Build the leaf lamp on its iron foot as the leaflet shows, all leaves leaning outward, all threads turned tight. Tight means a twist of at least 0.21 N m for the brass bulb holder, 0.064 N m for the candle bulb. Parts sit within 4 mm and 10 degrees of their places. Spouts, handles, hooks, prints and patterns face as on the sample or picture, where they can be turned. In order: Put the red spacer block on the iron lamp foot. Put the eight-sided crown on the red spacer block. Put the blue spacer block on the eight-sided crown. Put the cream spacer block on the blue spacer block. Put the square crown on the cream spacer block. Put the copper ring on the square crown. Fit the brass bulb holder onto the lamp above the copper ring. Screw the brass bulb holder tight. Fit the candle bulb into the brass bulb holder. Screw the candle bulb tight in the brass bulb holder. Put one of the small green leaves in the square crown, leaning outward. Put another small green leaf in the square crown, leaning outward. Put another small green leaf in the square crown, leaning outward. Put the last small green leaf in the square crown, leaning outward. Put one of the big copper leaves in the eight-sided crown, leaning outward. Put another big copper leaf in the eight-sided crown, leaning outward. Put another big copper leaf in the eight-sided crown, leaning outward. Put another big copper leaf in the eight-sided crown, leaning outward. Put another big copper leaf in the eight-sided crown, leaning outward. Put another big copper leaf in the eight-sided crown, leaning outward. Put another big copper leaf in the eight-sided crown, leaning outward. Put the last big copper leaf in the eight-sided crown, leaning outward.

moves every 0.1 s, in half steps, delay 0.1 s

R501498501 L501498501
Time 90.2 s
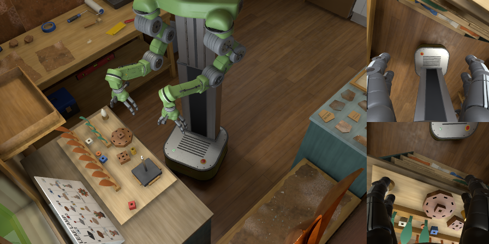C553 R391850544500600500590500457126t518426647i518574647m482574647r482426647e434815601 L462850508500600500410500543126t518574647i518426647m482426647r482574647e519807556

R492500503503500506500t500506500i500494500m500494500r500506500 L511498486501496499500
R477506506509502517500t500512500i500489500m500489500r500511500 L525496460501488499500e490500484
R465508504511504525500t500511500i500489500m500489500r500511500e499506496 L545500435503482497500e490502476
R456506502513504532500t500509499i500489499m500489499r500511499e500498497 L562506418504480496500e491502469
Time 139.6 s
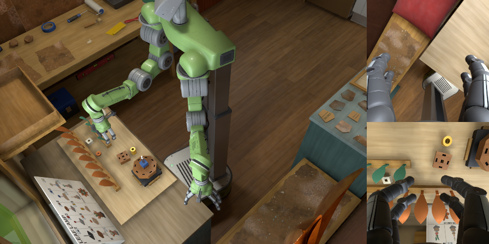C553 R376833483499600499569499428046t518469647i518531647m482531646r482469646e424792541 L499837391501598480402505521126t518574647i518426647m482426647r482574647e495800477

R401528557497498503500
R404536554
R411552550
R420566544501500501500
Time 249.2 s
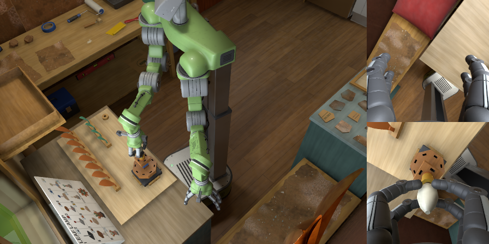C553 R426823452500600500533500594013t518484630i518513631m482513631r482487631e440781525 L499837391501598480402505521126t518574647i518426647m482426647r482574647e495800477

R500498503500610500500i500493496m500494496r500506496
R500496503500610500500
R500496503500610500500m500495498e501488501
R500496503500610500500e500498500
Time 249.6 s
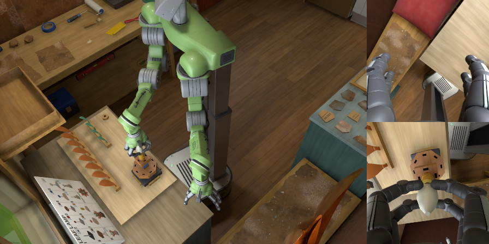C553 R426824452500600500590500544010t518486629i518512629m482512629r482488629e440776526 L499837391501598480402505521126t518574647i518426647m482426647r482574647e495800477

R500496503500610500500e501500499
R501496504500610500500e500500500
R501496504500608500500t500502499e501500499
R501496504500610500500e500500500
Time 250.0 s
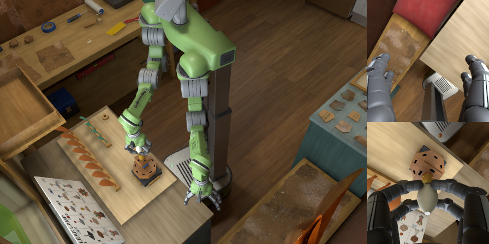C553 R426824452500600500595500468010t519486629i518512629m482512629r482488629e440776526 L499837391501598480402505521126t518574647i518426647m482426647r482574647e495800477

R501496504500610500500e500498500
R501496504500610500500e500498500
R501496504500610500500e500498500
R501496504499610501500e500500500
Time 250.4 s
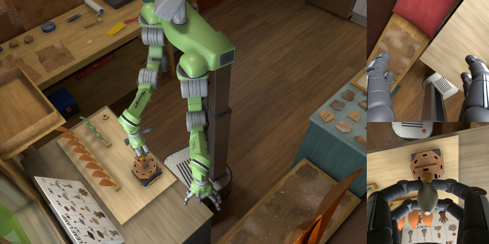C553 R426824452500600500546500411010t519486629i518512629m482512629r482488629e440776526 L499837391501598480402505521126t518574647i518426647m482426647r482574647e495800477

R501496504499610501500e500500500
R501496504500610500500e500500500
R501496504500608500500e500498497
R501496504500610500500e500498500
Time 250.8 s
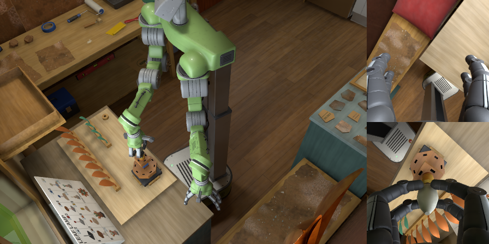C553 R426824452500600500470500404010t519486629i518512629m482512629r482488629e440776526 L499837391501598480402505521126t518574647i518426647m482426647r482574647e495800477

R501496504499610501500e500498500
R501496504499610501500e500500500
R503496503500610500500e499500499
R503498503499610499500e500500497
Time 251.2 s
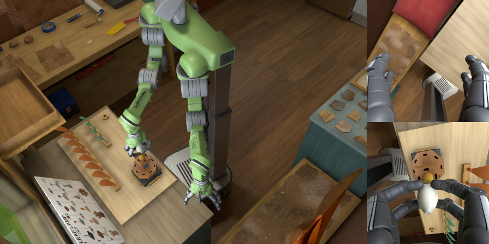C553 R426824452500600500412500452010t519486629i518512629m482512629r482488629e441776527 L499837391501598480402505521126t518574647i518426647m482426647r482574647e495800477

R503496503500610500500e500498500
R503496503500610500500e500498500
R503498503500610500500e500498500
R503496503499602501500
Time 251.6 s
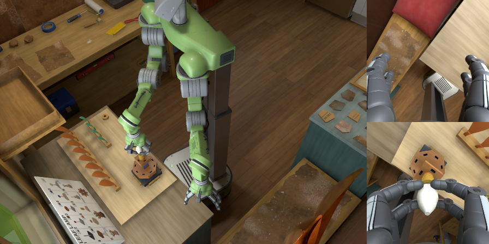C553 R426824452500600500404500528010t519486629i518512629m482512629r482488629e440776526 L499837391501598480402505521126t518574647i518426647m482426647r482574647e495800477

R503496503499566501500e500494500
R503496503500528500500
hold
hold
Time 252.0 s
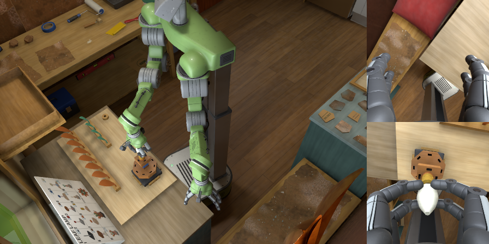C553 R426824452500600500422500563010t519486629i518512630m482512629r482488629e441775527 L499837391501598480402505521126t518574647i518426647m482426647r482574647e495801477

Ri500495497m500497498r500504498
Rt500500499i500498499m500499499r500501499
Rt500499500i500501500m500501500r500499500
Rt500498500i500501500m500501500r500499500
Rt500498500i500502500m500502500r500498500
Rt500497500i500502500m500502500r500497500
Rt500495501i500506500m500506500r500494500
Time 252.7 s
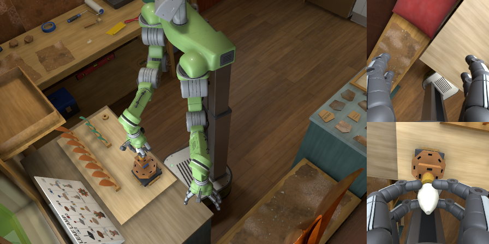C553 R426824452500600500422500563015t519484629i518515630m482514630r482486630e441775527 L499837391501598480402505521126t518574647i518426647m482426647r482574647e495801477

Rt500496501i500506500m500506500
Ri500506500m500506500r500496501
Ri500503500m500503501
R500500503500492500500i500500501m500501501
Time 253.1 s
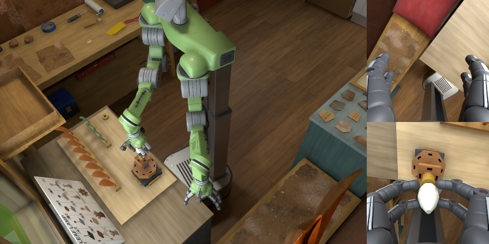C553 R426824452500600500422500563025t519480630i518521630m482521630r482480630e441775527 L499837391501598480402505521126t518574647i518426647m482426647r482574647e495801477

R500500503500456500500i500499500
R500498503500418500500m500499500
R501498504500396500500t500500501
R500500503500392500500
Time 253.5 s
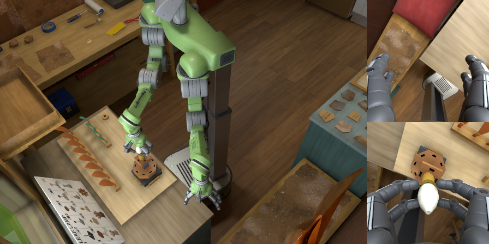C553 R426824452500600500404500529025t519480630i518521631m482521631r482480630e440776526 L499837391501598480402505521126t518574647i518426647m482426647r482574647e495801477

R501500504500390500500
R500498503500390500500
R501498504500392500500
R500498503500392500500
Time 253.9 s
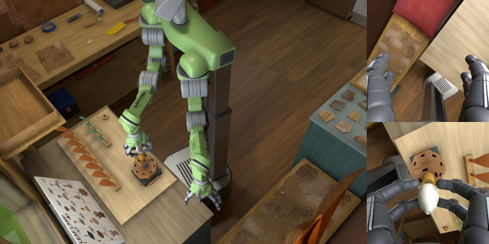C553 R426824452500600500411500454025t519479631i518520630m482521631r482480630e440780526 L499837391501598480402505521126t518574647i518426647m482426647r482574647e495801477

R500500503500390500500e499508499
R500500503499390499500
R501500504499390499500e499502499
R501498504500392500500
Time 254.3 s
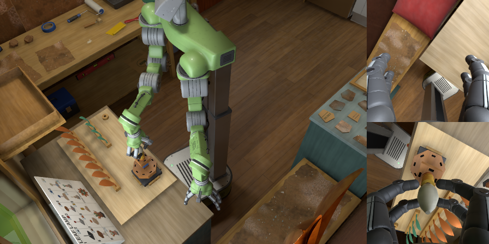C553 R426824452500600500469500405025t519479631i518520630m482521631r482480630e440782525 L499837391501598480402505521126t518574647i518426647m482426647r482574647e495800477

R500498503500392500500e499498496
R501498501500392500500e500498497
R501498501500390500500e500494500
R501500504500390500500e501498501 Le500508497
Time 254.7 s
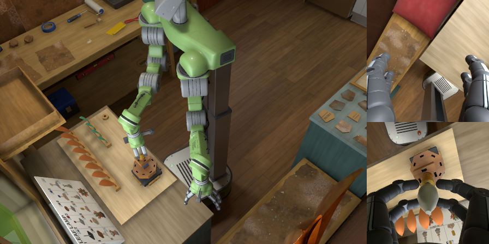C553 R426824452500600500543500410025t519479631i518520630m482521631r482480630e440782525 L499837391501598480402505521126t518574647i518426647m482426647r482574647e495800477

R501498504500390500500e500498500
R501500504500390500500e500500500
R501496501499390501500
R500500503500392500500e500500500 Le500502500
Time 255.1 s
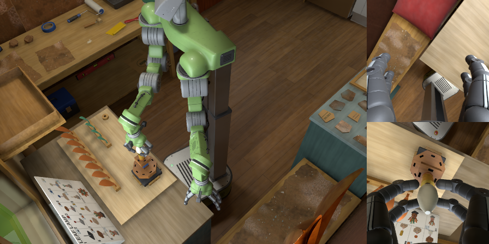C553 R426824452500600500594500467025t519479631i518520630m482521631r482480630e440782525 L499837391501598480402505521126t518574647i518426647m482426647r482574647e495801477

R500498503500392500500
R500498503500390500500
R501500504500390500500
R501498504500392500500
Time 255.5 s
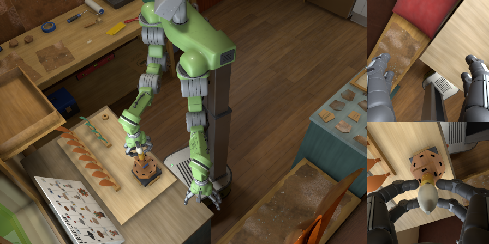C553 R426824452500600500591500542025t519479631i518520630m482521631r482480630e440783524 L499837391501598480402505521126t518574647i518426647m482426647r482574647e495801477

R501498501500392500500
R501498501499390501500t500503500i500497500m500497500r500503500
R500498503499390501500t500505500i500495500m500495500r500505500
R501500504500398500500m500495500
